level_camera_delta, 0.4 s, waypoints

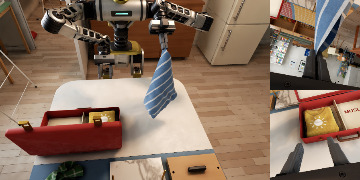R -145 637 780, 7 62 -78, -99 -3 -12, 49. L 144 402 711, 11 53 -84, 98 9 18, 2. Base. Camera 841, 2 68 73, 100 -3 0

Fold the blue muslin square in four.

R507512502492494505500 L498489499494508489501 B500500500
